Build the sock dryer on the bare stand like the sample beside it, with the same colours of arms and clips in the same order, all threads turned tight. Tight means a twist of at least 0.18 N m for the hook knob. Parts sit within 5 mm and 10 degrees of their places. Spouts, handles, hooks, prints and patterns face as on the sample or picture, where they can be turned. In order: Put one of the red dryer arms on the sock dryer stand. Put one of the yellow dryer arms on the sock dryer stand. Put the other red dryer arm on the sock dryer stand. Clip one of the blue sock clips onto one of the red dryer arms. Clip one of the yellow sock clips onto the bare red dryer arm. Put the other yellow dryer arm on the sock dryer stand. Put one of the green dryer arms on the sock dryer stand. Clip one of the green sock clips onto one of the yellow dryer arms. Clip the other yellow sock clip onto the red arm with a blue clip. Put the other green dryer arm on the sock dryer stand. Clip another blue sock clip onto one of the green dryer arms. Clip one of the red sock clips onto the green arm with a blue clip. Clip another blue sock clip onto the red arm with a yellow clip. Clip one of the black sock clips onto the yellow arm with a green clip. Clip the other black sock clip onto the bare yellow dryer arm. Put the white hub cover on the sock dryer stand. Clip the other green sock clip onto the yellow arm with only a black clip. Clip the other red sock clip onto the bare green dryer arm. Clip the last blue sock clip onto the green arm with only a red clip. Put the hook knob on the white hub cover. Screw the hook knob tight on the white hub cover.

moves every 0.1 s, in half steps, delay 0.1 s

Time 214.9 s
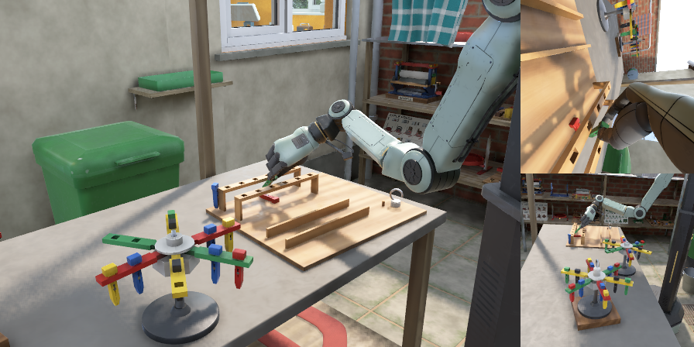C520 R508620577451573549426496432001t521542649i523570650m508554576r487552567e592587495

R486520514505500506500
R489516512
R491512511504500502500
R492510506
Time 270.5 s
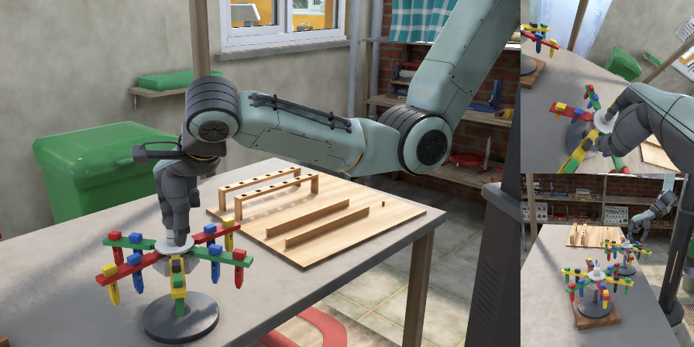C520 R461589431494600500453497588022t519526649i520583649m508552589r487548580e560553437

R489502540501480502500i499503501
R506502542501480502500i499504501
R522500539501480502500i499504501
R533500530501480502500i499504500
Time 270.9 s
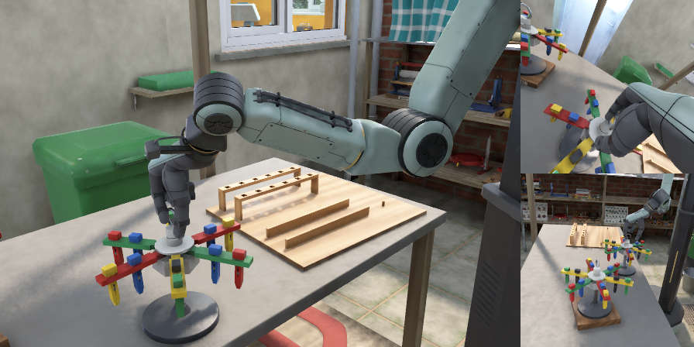C520 R460589438493600500441496581023t519526649i520584650m508552589r487548580e564556441

R538500517500482500500
R541502505502482499500i499505500
R540504495503482500500
R533504483502482499500i498502500
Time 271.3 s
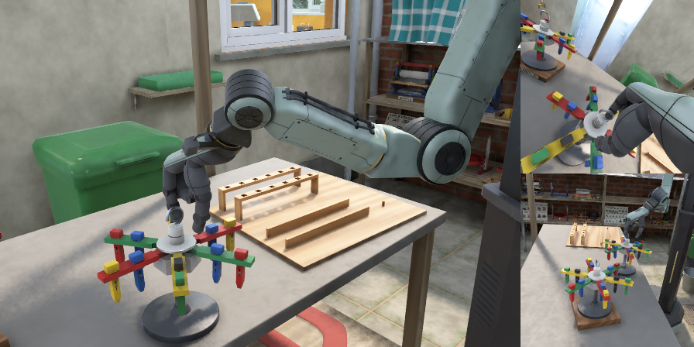C520 R467588440492600500429495570026t519526649i520590650m508552589r487548580e573561445

R521504475502482499500i498498500
R505506475502482499500i498494500
R491506476500482497500i500490500
R479506484500480497500i501487500
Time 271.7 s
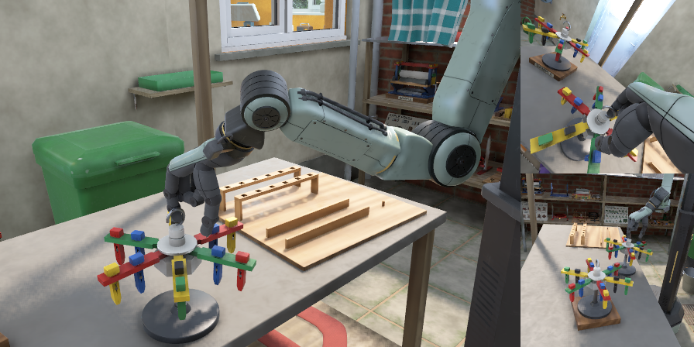C520 R469588436492600500420494560030t519526649i518597650m508552589r487548580e578562446

R472506495502480499500i501486500
R472504508501480502500i501487499
R478500521501478502500i501488499
R490498535500480500500
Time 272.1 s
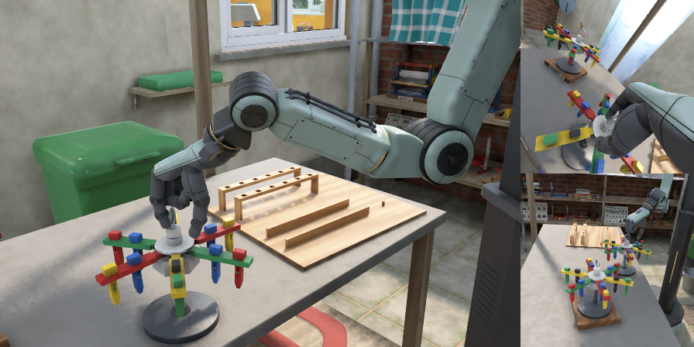C520 R463589436493600500412494546024t519526649i520585650m508552589r487548580e575561446

R502500543500480500500i500499500
R515500540501480502500i499504500
R527500529501482502500i499506500
R535502517503482500500
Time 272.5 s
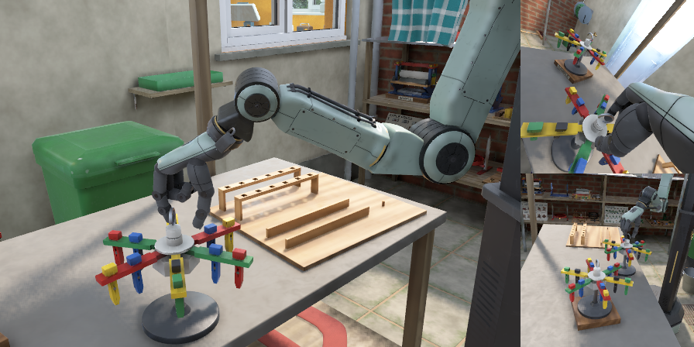C520 R464589444493600499405493532022t520526649i520583650m508552589r487548580e578563451

R539504506502482499500i499503500
R535502494500480500500
R526500481500480500500i500497500
R513500478502480499500i500496500
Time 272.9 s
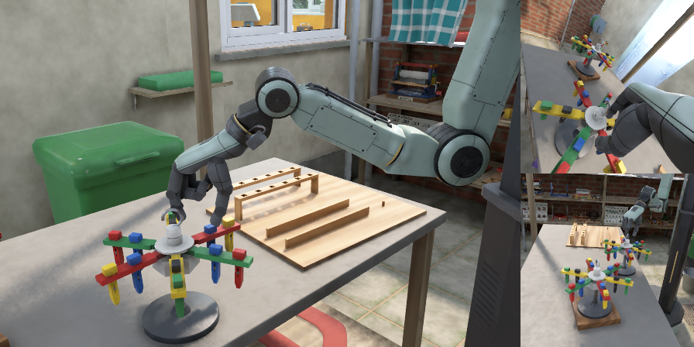C520 R472589444493600499401493515026t520526649i519590650m508552589r487548580e587565453

R503498479502482499500
R498490486500490500500i500497500
R496478495500496500500t500502500i500498500
R490468501t500505500i501495500
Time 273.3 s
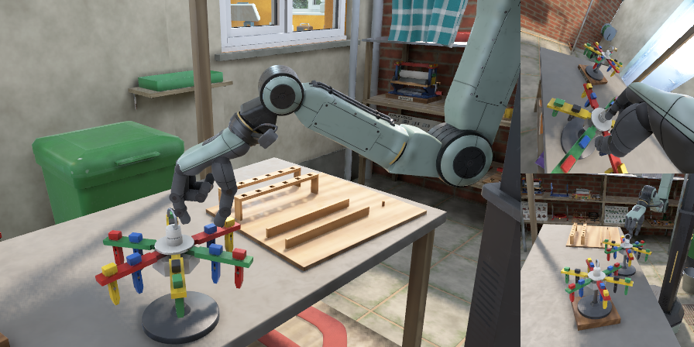C520 R473588441493600499401493507024t519526649i519586650m508552589r487548580e587565453

R479464502500500497500t500509500i501492500
R457476505501500492500t500510500i501494500
R439494505501500489500t500505500i500495500
R444500502501500492500t500504500i500495500
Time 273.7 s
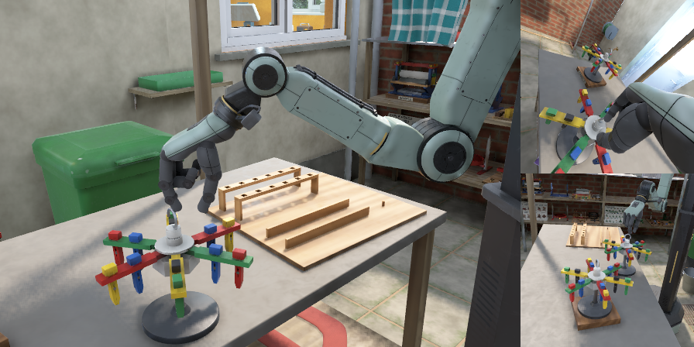C520 R464582442498600500400498506007t520536649i522572648m508552589r487548580e573561452

R463500502t500504499i499501501m500500499r500500499
R480502504500500500500t501512497i500499500m500500497r500500497
Rt500501500i499505501m500500501r499500500
R502500499500500500500m500500501r500500501
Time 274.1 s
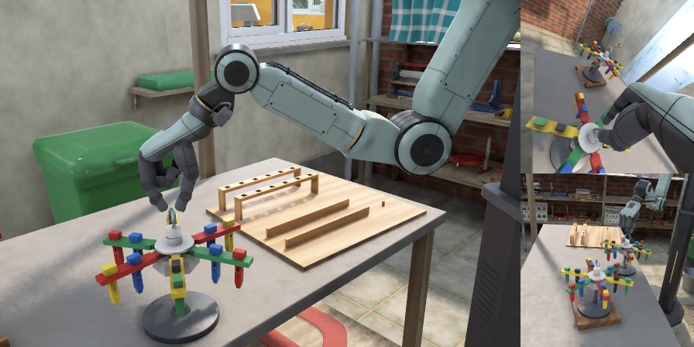C520 R459582442500600500400500506000t520542647i522569648m508553588r487548578e568559452

Rr500500502
hold
hold
hold
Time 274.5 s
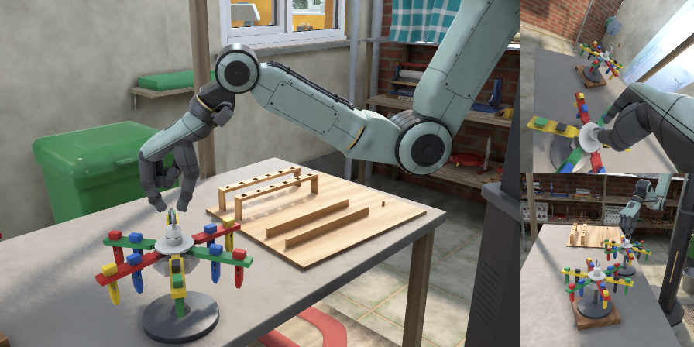C520 R459582442500600500400500506006t520538649i521575650m508553590r487548580e568559452

hold
R500498500t500498500i500502500
R503496500t500494500i499505500
R510496502t500491500i499508500
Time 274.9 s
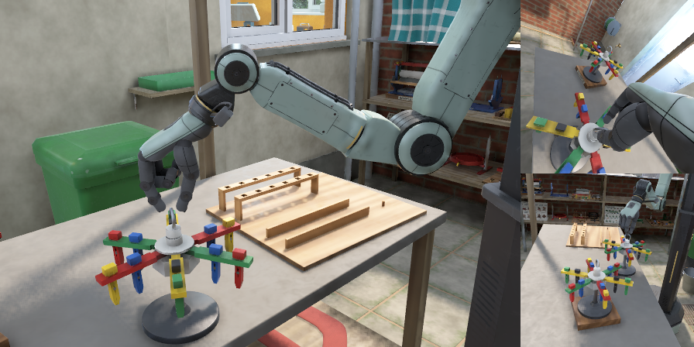C520 R459582442500600500400500506007t520537649i521575650m508553590r487548580e568559452

R515498503t500489500i499510500
R515514503i499508500
R510530502
R504534502
